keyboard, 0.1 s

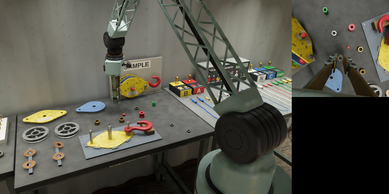R -160 605 1210, -1 100 1, -9 1 -100, 23. Camera 694, 0 44 90, 100 -1 0

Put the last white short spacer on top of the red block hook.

> d5 r12 s14 q7 x12
